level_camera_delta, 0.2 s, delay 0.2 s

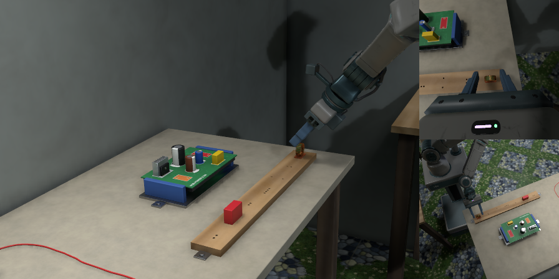R 197 426 1174, -55 77 31, 49 0 87, 47. Camera 490, -2 34 94, 100 4 0

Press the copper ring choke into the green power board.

R500526502499500501500
